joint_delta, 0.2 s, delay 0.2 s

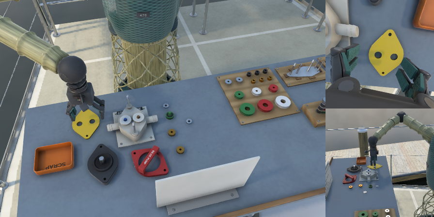R joints 115 53 59 116 99 75 -120, 660 -243 63, 0 -1 -100, -2 -100 1, 95. Torso joints 597. Base. Camera 1305 -17 879, -62 6 -78, 10 100 0

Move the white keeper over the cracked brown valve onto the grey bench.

R538404525470575509917472 B500500500
